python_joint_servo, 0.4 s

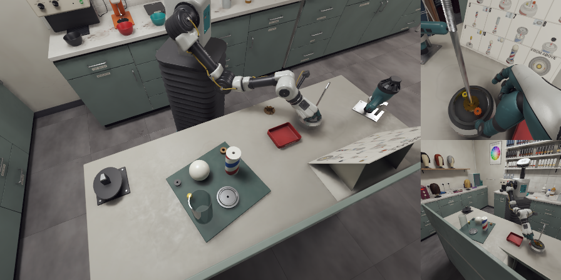R joints 37 1 78 3 -66 43, 678 -209 94, 30 45 -84, 84 -54 1, 53, tips 16 2 122, 15 96 125, 6 44 74, -10 40 66, -21 39 59. Torso joints 370. Base. Camera 470 -988 841, -22 52 -82, 94 34 -4
arm.servo_j([0.644, 0.015, 1.365, 0.054, -1.145, 0.759])
arm.gripper.move(0.053)
arm.move_thumb(0.016, 0.002, 0.122)
arm.move_index(0.015, 0.096, 0.125)
arm.move_middle(0.006, 0.044, 0.074)
arm.move_ring(-0.010, 0.040, 0.066)
arm.move_little(-0.021, 0.039, 0.059)
torso.move(0.370)
base.move(0.000, 0.000, 0.000)

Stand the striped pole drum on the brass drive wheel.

arm.servo_j([0.378, 0.057, 1.809, -0.240, -1.275, 1.284])
arm.gripper.move(0.059)
arm.move_thumb(0.015, -0.004, 0.124)
arm.move_index(0.015, 0.097, 0.125)
arm.move_little(-0.022, 0.040, 0.059)
